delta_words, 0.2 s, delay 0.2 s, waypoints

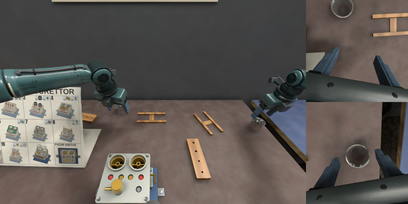R 498 425 470, -5 98 22, 98 0 19, 72. L -149 384 459, 9 95 29, 96 0 -28, 72. Base. Head 0 37. Camera 515, 0 60 80, 100 0 0

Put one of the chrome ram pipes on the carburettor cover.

R right 0 cw 1 L left 10 down 16 away 48 tipaway 3 ccw 22 tipright 1 B500500500
